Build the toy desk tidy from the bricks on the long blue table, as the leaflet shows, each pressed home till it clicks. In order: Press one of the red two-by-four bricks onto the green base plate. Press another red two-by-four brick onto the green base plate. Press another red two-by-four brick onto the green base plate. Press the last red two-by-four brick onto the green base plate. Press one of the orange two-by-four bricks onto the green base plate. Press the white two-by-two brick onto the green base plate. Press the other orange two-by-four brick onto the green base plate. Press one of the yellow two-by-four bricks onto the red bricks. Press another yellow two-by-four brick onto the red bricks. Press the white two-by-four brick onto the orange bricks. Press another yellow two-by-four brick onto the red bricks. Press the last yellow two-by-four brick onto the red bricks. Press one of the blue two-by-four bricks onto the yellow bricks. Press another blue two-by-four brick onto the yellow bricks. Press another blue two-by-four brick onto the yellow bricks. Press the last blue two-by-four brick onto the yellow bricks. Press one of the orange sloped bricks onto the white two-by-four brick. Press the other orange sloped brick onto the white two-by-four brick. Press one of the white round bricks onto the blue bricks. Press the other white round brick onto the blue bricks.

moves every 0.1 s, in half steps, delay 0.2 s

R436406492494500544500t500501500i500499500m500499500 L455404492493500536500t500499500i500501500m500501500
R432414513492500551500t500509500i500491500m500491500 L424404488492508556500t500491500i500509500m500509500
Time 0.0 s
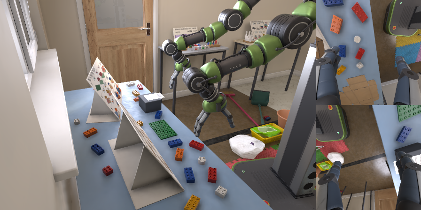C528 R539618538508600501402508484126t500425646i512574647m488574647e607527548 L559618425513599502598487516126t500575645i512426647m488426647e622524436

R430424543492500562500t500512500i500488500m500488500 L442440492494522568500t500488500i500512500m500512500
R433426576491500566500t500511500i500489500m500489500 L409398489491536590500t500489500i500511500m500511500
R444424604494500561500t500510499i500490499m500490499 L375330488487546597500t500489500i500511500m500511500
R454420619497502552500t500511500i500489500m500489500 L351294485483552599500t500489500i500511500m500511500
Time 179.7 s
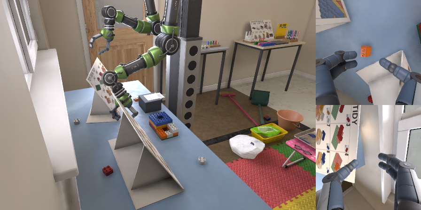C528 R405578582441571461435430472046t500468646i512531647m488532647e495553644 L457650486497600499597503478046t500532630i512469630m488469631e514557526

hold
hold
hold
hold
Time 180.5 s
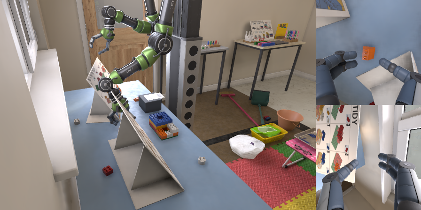C528 R405578583441570461435430472046t500468646i512531647m488532647e495553644 L455656485500600500597500477045t500531629i512469630m488470631e505555522

L503526501t500499500i500501500m500501500
L503516501t500495499i500503499m500503499
L503508501t500499500i500501500m500501500
Lt500501501
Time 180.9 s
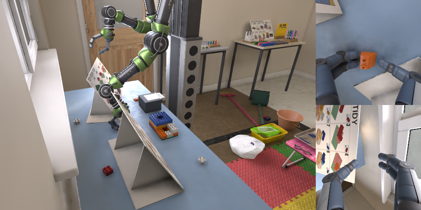C528 R405578583441570461435430472046t500468646i512531647m488532647e495553644 L456663485500600500597500477039t500528628i512471630m488472630e500554520

Lt500503502
Lt500498502i500503501m500503501
Lt500497502i500504501m500504501
Lt500496501i500505500m500505500
Lt500496501i500505500m500505500
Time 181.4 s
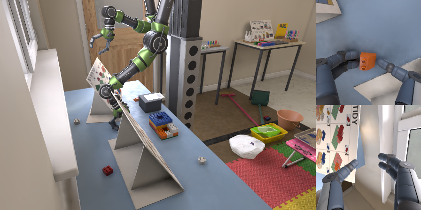C528 R405578583441570461435430472046t500468646i512531647m488532647e495553644 L456663485500600500597500477036t500526628i512472630m488473630e499553519

Lt500496501i500505500m500505500
Lt500501501i500505500m500505500
Lt500497499i500502499m500502499
Lt500491496i500505497m500505497
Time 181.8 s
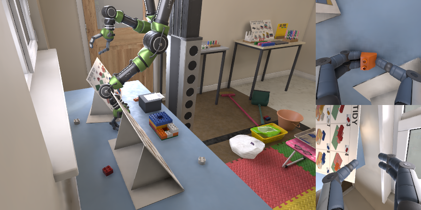C528 R405578583441570461435430472046t500468646i512531647m488532647e495553644 L456663485500600500597500477028t500523629i512478631m488479631e499554519

Lt500486492i500508495m500508495
Lt500486492i500509495m500509495
Lt500486493i500510496m500510496
Lt500487494
Lt500488495
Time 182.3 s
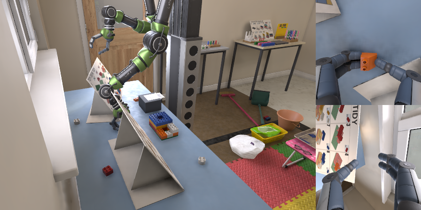C528 R405578583441570461435430472046t500468646i512531647m488532647e495553644 L456664485500600500597500477024t500521627i512479629m488480630e499554519

hold
hold
L500490500
L503476503500498500500
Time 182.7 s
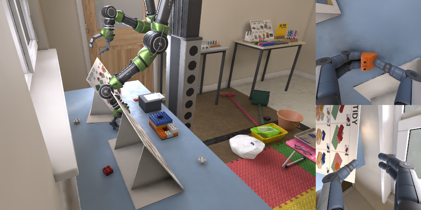C528 R405578583441570461435430472046t500468646i512531647m488532647e495553644 L456663485500600500597500477023t500520626i512480630m488480630e499554519

L520460516499478503500
L543450532496452508500t500489495i500510496m500511495
L565440548496424512500
L576434556496408514500
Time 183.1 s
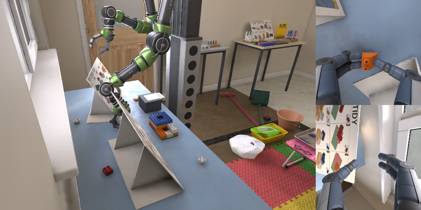C528 R405578582441571461435430472046t500468646i512531647m488532647e495553644 L457659486500600499599500483022t500519627i512480630m488481630e502555521

L577434558498398513500
L574442555501394510500
L569452546504392505500
L565460535507392502500
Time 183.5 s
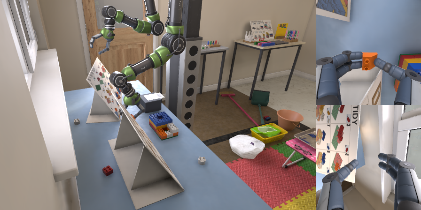C528 R405578583440570461435429472046t500468646i512531647m488532647e495553644 L469649495493600495594508534022t500520628i512481630m488481630e522557531

L561470519510394499500
L557476506512394498500
L554482490514394497500
L552484480514394497500
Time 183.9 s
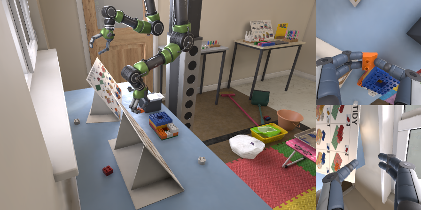C528 R405578583441570461435430472046t500468646i512531647m488532647e495553644 L479643500495600494556507583022t500520628i512481630m488481630e534556540

L552486465514394497500
L555486456512396498500
L558484448511396501500
L563482444510396503500
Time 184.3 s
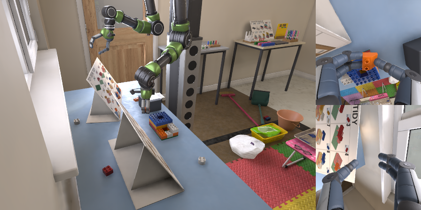C528 R405578583441570461435430472046t500468646i512531647m488532647e495553644 L488640497498600501496499600022t500520628i512481630m488481630e533555547

L569482447506394506500
L572484450505394509500
L573488460503394508500
L572494469503396508500
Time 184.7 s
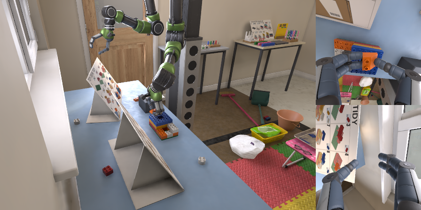C528 R405578583441570461435430472046t500468646i512531647m488532647e495553644 L499637488494600505439492579022t500520628i512481630m488481630e526555551

L568504481502396506500
L563514487502394506500
L559528493501394504500
L556536496503396501500
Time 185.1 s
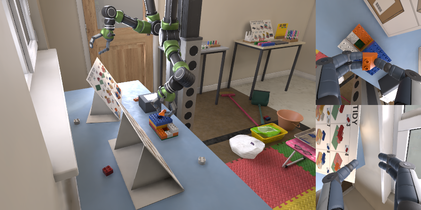C528 R405578583441570461435430472046t500468646i512531647m488532647e495553644 L510636482487599501405487529022t500520628i512481630m488481630e517554555

L550538498504410499500
L540534501504428499500
L526534502502456499500
L512536504
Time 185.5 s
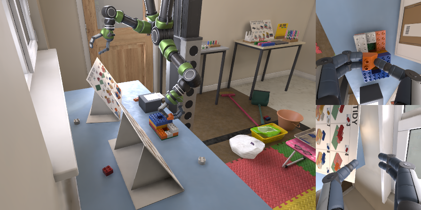C528 R405578583441570461435430472046t500468646i512531647m488532647e495553644 L520642481486599495405485472022t500520628i512481630m488481630e508552557

L504534505499494498500
L499530504
hold
hold
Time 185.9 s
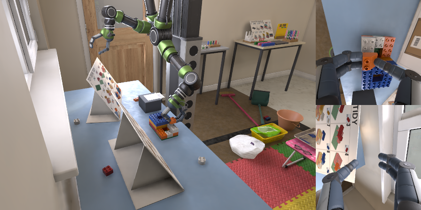C528 R405578583441570461435430472046t500468646i512531647m488532647e495553644 L522648482487599494410486459022t500520628i512481630m488481630e506552556

L500502500
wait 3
L499502504499498496500
L498506507500496494500
L497506510
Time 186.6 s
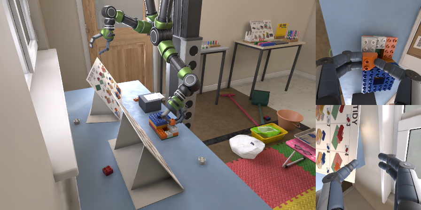C528 R405578583441570461435430472046t500468646i512531647m488532647e495553644 L521649482487599494410486459022t500520628i512481630m488481630e506552556

L498506507
L499506504
L500510500
L500514500499500503500
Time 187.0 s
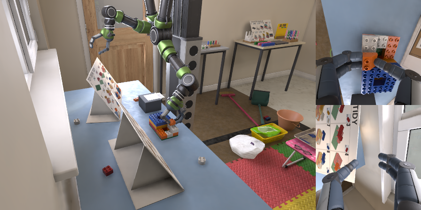C528 R405578583441570461435430472046t500468646i512531647m488532647e495553644 L521650483490599494410489458022t500520628i512481630m488481630e506552557

L502516499498500505500
L502518499496500508500
L500520500496500508500
L500520500496500508500
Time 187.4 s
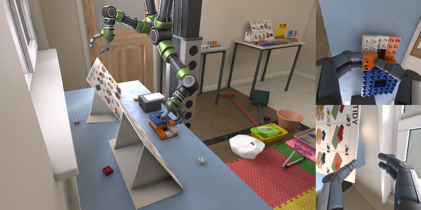C528 R405578583440570461435429472046t500468646i512531647m488532647e495553644 L521652483489599493410487458022t500520628i512481630m488481629e506552556

L499522498496500508500t500487494m500509497
L499522498
hold
hold
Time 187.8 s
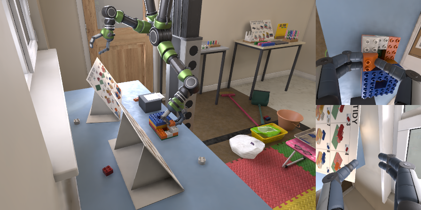C528 R405578583441570461435429472046t500468646i512531647m488532647e495553644 L521653483484598490411481458022t500520627i512481628m488482628e505552554

hold
L499508498t500493497i500505499m500505499
L500498500t500501500i500501500m500501500
L500496500t500502500i500499500m500499500
L500490500t500503500i500497500m500497500
L500464500t500504500i500496500m500496500
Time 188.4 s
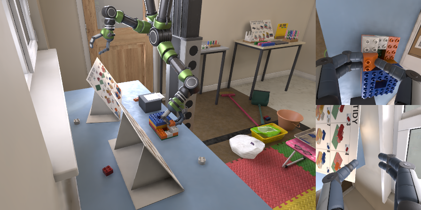C528 R405578583441570461435429472046t500468646i512531647m488532647e495554644 L521652483484598490411481458022t500521627i512481629m488482628e505553554

L497436499500504500500t500501500i500499500m500499500
L484426495501526497500t500507501i500492501m500492501
L461430490505552496500i500492501m500492501
L438436485506578494500t500506502m500492502
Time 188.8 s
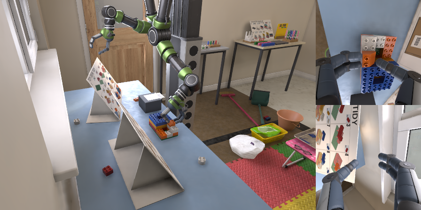C528 R405578582440570461435430472046t500468646i512531647m488532647e495554644 L521648483484598490411481459029t500524627i512478629m488478628e503552556

L420436487506594492500t500504501i500495501
L406438498506604492500t500502501m500497501
L396446512506608492500
L392458531504610492500
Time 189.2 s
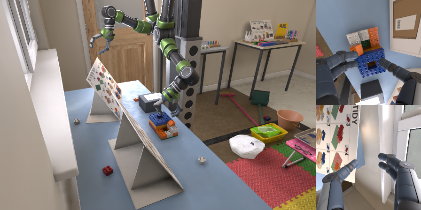C528 R405578583441570461435430472046t500468646i512531647m488532647e495553644 L512636481486599499401485494043t500531629i512471630m488471630e512552559

L388470551502610495500
L391484571501610496500
L396494591499610498500
L406506608500610500500
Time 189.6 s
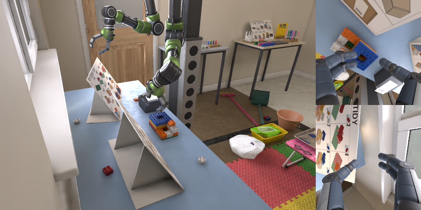C528 R405578583440570461435430472046t500468646i512531647m488532647e495553644 L495628485494600507416491553046t500532629i512469630m488469630e525554554

L417512621499610503500
L426518631499610503500
L435520638498610505500
L442522640498610507500
